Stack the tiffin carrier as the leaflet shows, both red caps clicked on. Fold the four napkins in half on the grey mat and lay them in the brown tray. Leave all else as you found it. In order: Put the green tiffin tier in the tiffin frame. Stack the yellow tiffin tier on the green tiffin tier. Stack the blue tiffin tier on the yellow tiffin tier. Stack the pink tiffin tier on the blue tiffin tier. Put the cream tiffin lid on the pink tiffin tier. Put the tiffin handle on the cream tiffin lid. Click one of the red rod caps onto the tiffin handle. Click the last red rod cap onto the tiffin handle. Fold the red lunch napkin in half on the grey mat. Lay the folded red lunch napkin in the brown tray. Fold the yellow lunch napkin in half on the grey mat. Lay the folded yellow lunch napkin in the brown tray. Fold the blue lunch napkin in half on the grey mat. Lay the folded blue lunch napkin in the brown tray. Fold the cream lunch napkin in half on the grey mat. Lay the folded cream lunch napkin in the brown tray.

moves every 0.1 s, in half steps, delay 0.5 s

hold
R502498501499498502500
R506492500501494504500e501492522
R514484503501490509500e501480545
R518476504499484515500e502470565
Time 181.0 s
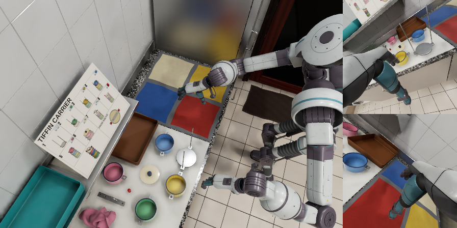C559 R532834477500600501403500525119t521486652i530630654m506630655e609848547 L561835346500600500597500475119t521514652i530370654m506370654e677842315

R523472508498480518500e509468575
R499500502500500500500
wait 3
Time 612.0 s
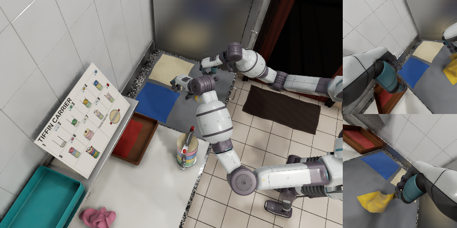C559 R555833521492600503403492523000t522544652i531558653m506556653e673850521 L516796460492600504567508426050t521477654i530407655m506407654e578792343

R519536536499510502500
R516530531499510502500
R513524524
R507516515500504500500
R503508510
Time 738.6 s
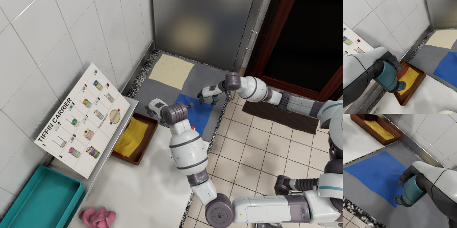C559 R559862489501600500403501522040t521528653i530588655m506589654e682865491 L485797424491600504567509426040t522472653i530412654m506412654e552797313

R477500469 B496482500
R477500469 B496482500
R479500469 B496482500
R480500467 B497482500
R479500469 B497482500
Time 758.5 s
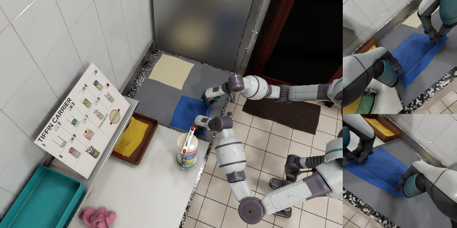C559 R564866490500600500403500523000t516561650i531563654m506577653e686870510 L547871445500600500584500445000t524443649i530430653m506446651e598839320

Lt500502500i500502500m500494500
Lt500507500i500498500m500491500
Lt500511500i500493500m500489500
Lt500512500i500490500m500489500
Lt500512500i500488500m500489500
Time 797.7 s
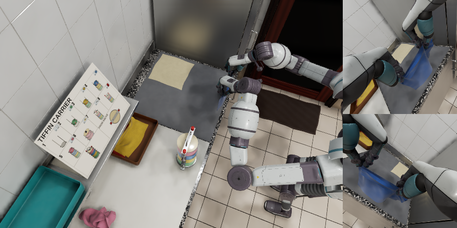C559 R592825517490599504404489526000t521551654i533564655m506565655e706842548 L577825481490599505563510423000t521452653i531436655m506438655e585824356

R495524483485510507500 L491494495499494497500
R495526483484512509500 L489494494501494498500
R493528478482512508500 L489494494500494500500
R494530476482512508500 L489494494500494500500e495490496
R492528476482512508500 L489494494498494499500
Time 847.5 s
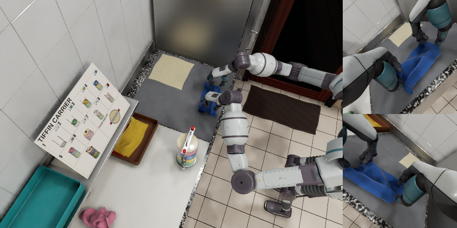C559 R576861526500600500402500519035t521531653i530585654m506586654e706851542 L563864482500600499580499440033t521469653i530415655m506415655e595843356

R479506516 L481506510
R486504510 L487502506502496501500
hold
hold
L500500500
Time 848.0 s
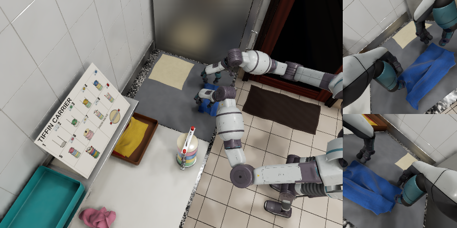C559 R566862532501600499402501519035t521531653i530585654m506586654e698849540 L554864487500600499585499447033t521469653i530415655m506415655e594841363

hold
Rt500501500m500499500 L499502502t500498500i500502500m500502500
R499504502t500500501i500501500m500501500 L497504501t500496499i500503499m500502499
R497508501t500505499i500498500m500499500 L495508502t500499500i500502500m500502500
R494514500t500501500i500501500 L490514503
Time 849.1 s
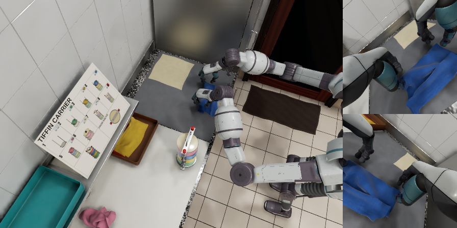C559 R563864534500600500402500519031t521533653i530585654m506585654e695849539 L551866488500600500586500448030t521467653i530417655m506417655e594841365

R499514497t500502500i500496499m500499500 L500516500
Rt499496500i499500500 L500508500
R500504500t500497500
Ri500501500
hold
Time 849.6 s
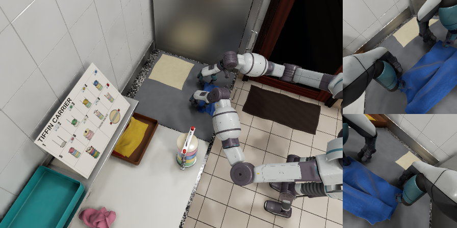C559 R562870534500600499402501519030t522534653i530585655m506585654e696850538 L547873489500600500586500449030t521468653i530417655m506417655e595842366

hold
hold
R500504500 L498504499
R500506500 L500506500
R500508500 L500508500
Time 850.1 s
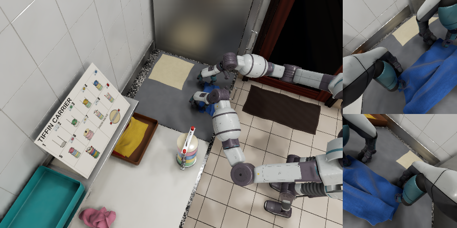C559 R561872534500600500402500519030t522533653i530583654m506583654e696851537 L547875490500600500586500449030t521468653i530417655m506417655e596843366

R500506500 L500506500
R500508500 L500506500
R500508500 L500508500
R500508500
R500508500i500501500 Lt501500500
R500510500t500504500i500499500m500499500
Rt500508499i500496500m500498500
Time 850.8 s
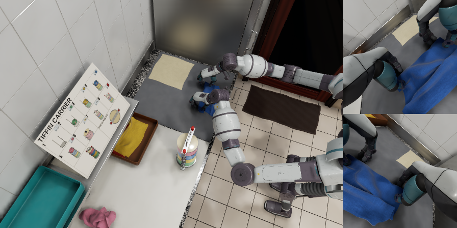C559 R561873534500600500402500518030t522533653i530583654m506584654e696852537 L547876489500600500586500449030t521468653i530417655m506417655e596844366

R498508499t501511498i500493499m500497499
hold
Rt500502500i500496499m500498500
Rt499493502i500501501m500501501
Lt501500501
Rt499493501i500502500 Li500499500
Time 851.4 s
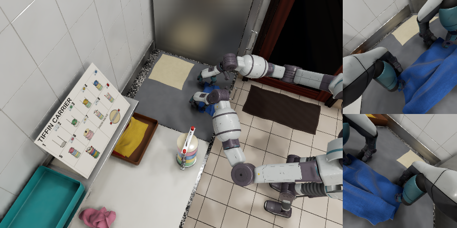C559 R562874534500600500402500519026t521536653i530583654m506582654e696852537 L548876489500600500586500449029t521467653i530417655m506417655e596844366

Rt500493500i500503500m500502500
Rt500493500
Rt500492501i500503501
hold
hold
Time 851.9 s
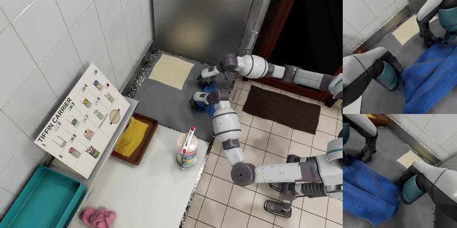C559 R561874534499600500402500519023t521538653i530581655m506581654e696852537 L547876489500600500586500449029t521467653i530417655m506417655e596844366

Rt500496501i501504501 Lt501501500
R499508502502500501500t500502500i500498500m500497500 Lt501495500i500504500m500504500
Rt500504500i500496500m500496500 L499506502500500500500t500494500i500506500m500506500
Rt500505500m500496500
R500508500i500495500m500496500 L498508499500500500500t500493500i500506500m500506500
R502508501t500505500i500496500m500496500 L500508500t500493500i500506500m500506500
Rt500506500i500496500m500496500 L501508498t501493499i500506500m500506500
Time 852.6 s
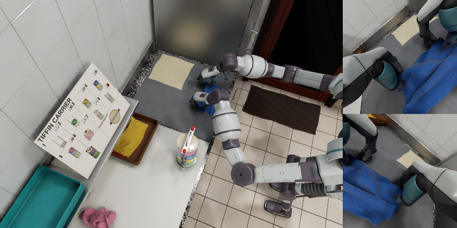C559 R561874534500600499402500519030t521532653i530582654m506583654e696852537 L547876489500600500586499449030t521467654i530416655m506417655e596844366

Ri500495500m500496500 Lt500498499i500506500m500506500
R500508500t499506500i500495500m500496500 L500508500i500506500m500506500
R502508501t499507499i500495500m500496500 L500508500i500507500m500506500
Rt500508499i500495500m500495500 Li500507499m500506499
Rt500508499i500495500m500495500 L501508498i500508499m500507499
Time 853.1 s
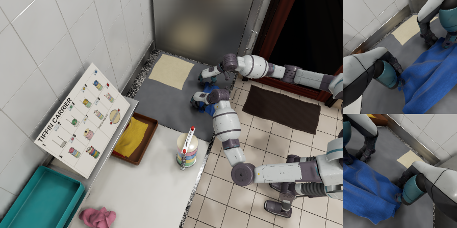C559 R562874534500600500402500519022t522534653i530576655m506577654e697852537 L548876489501600499586499449016t521462654i530425655m506425655e596844366

R499508502501500503500t500508499i500495500m500495500 Li500507499m500507499
Rt500509499i500494500m500495500 Lt501490497i500507497m500503498
Rt500509499i500494499m500495500 L500508500t502481495i499513495m501504497
R497508503t500509499i500494499m500495500 Lt502474491i499516493m501506496
Rt500511499m500495500 L497508501t502477492
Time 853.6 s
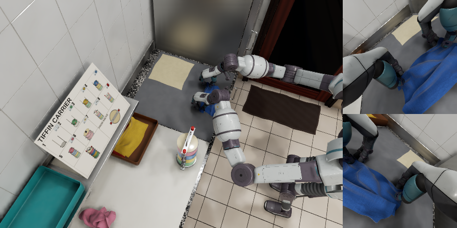C559 R563873534500600500402500519012t522538654i530570655m506571654e697852537 L548876489500600500586499449007t521460653i530433656m506433655e596844365

R497508503t500511497i500494498m500499499 L497510501
Rt501521494i499487496m500496498 Lt502477492
Rt503530490i499482493m501493497
Rt503528490i498482493m501492497
Lt502477492
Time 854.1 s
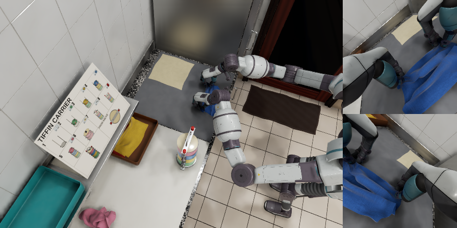C559 R563873533499600500402499518004t521540655i530564655m506564655e698852537 L549876489501600500586499449000t522456653i529437655m506440653e596844365

hold
hold
hold
R499502504 L498506499
R499496504 L498500499
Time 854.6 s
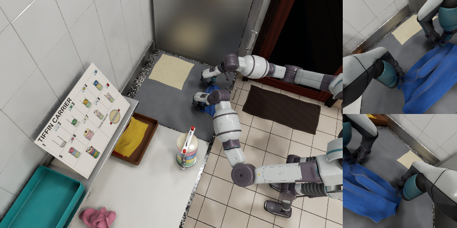C559 R563873534499600500402499519000t521546654i531561655m506560654e698852537 L549876489501600500586499449000t522456653i529437655m506441652e596844365

R501488504 L500492500
R501480503501500498500 L500484500i499517493
R502474501 L503476499
R501470498 L503472499t502477492
R502472501498498499500 L503474499i502518493
R502476501 L503476499
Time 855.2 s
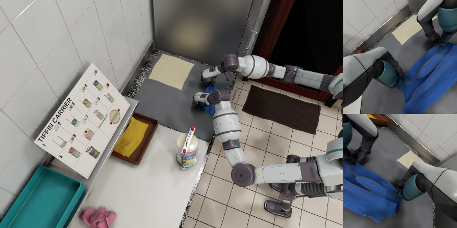C559 R563873533499600500402499519000t520546654i526562654m507559653e698853537 L549876489501600500586499449000t522455653i529437655m506441652e596844365

R501482503 L503484499500500500500t503476491m500505498
R500488500 L501488498
R500494500
L500498500t502475491i499518493
R500500500
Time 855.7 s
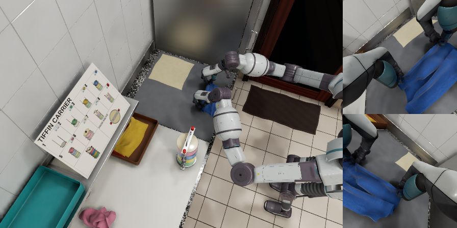C559 R563867533500600500402500518000t520546654i526562654m507559653e696850538 L549870489500600500586499449000t521455653i527437655m506441652e595842366

hold
Lt502474491
hold
Lm501503499
R500500500 L500498500
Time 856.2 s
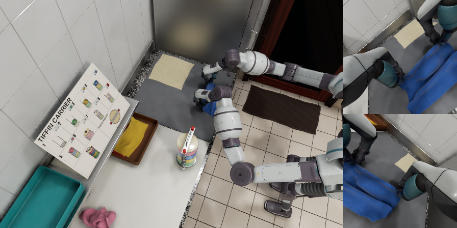C559 R563864533500600500402500518000t520546654i526562654m507559653e696849539 L549867489500600500586500449000t522456653i530438655m506443652e595841366

R503494499 L501494498
R505486498 L503486497m500504498
R508476496502500501500 L506478496501502503500
R509470493 L506470496
R510464491502502501500 L506464494499504502500e490482492
R512462491 L509460493e487480493
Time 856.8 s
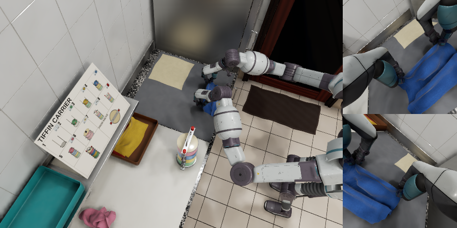C559 R563864533500600500402500518000t520546654i526562654m507559653e696849539 L549867489500600500586499449000t522456654i530438655m506443652e595841366

R512462491 L509460493499504502500e489482494
R512462490499500502500 L509464493e491488495
R512460490501502503500 L508460494501502503500
R515460488 L511460493502502501500
R515460488 L512460491502502501500
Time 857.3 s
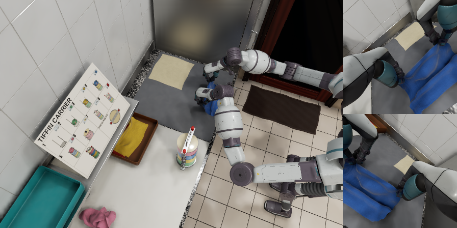C559 R565858532499600501402499518000t520546654i526562654m507559653e696848540 L550861488499600500585501448000t522456654i530438655m506444652e593840365

R515462488500500500500 L512462490499502502500
R517464489 L513464488499502502500
R519464488501502503500 L514464490500504500500
R519464488 L517464489500504500500
R520466486 L517464487
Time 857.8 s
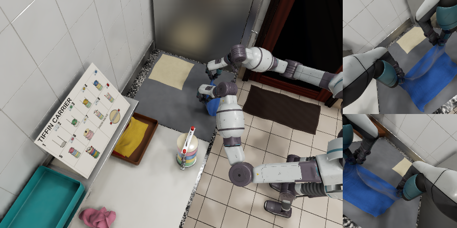C559 R568848530498600502402498520000t520546654i526562654m507559653e696846542 L553851486497600501584503446000t522456654i530438655m506444652e591836364

R520466486 L519464488501502503500
R522466485500502500500 L517466487e493484489
R522466485 L520468486499502502500
R522466485 L520466486
R522468485500500500500 L520470486500502500500
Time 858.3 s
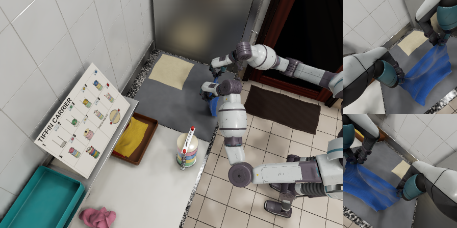C559 R573839527496600502402496521000t520546654i526562654m507559653e696843544 L556842484496600501583504444000t522456654i530438655m506444652e590833362

R522466487501502503500 L518466485500502500500
R520466486 L518466485500504500500
R520468486 L520468486
R520470486 L517472489499502502500
R517476489500502500500 L514476490
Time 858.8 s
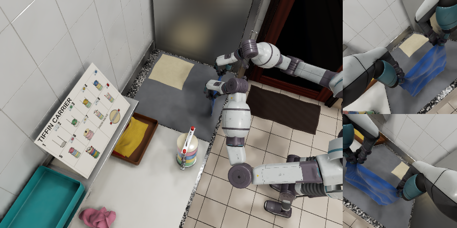C559 R578830523496600502402495522000t520546654i526562654m507559653e696841545 L561833480495600502582506443000t522456654i530438655m506444652e588830360

R512482491 L511482493
R508488496 L508488496500502500500
L503494499
hold
hold
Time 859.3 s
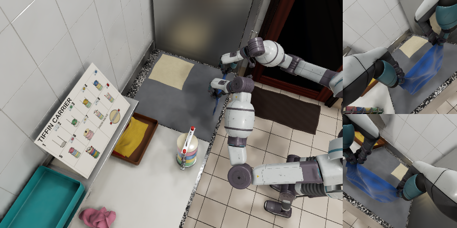C559 R583822519494600503403494523000t520546654i526562654m507559653e696839546 L566825477494600503581506441000t522456654i530438655m506444652e587827359

hold
hold
hold
hold
R503504499 L503504499
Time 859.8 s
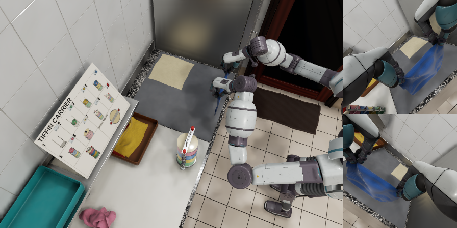C559 R585819518494600503403494523000t520546654i526562654m507559653e696838547 L567822476493600503580507440000t522456654i530438655m506444652e586826359

R505508498 L504510499
R510516495 L507518498
R515520495 L508522496
R517526493 L510526495
R515528495 L512528496e505514487
R503528499 L512532496e505514487
R490526505 L510532495501498498500
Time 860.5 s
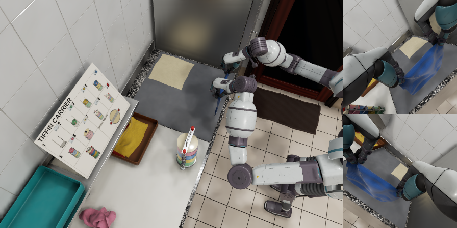C559 R586820518494600503403494523000t520546654i526562654m507559653e696838547 L568823476493600502580507440000t522456654i530438655m506444652e587827359

R478522509498500499500 L510532497
R471518511 L505532498
R468516512 L495530502
R468516512 L483524507
R470518513 L475518510
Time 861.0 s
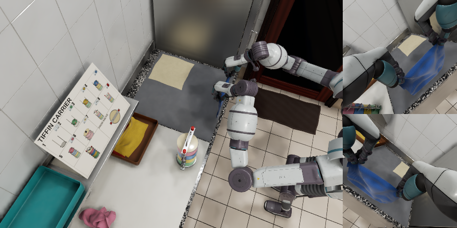C559 R589827517494600503403494523000t520546654i526562654m507559653e701842547 L571830475493600503580507440000t522456654i530438655m506444652e588831356

R470518513500500500500 L473518511499500497500
R472516513 L471518511
R472518513 L471516511
R473518511501500498500 L471516511
R473520511499500497500 L473516511500500500500
